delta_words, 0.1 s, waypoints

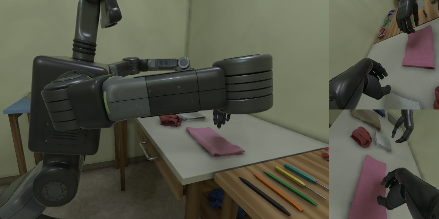R 223 242 707, -1 100 -8, 11 8 99, 31, tips 15 24 124, 21 70 125, 4 70 125, -12 70 121, -27 73 109. L 202 211 993, 7 100 -5, -82 9 56, 25, tips 15 -27 124, 21 -67 125, 4 -67 125, -12 -67 122, -28 -69 109. Base. Camera 1139, 1 26 96, 100 -4 0

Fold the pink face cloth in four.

R left 7 down 3 away 28 tipaway 0 close 1t500500500i500500500m500501500r499499501l500500500 L right 1 open 1t500500500i499500500m500500500r500500500l500500500 B500500500
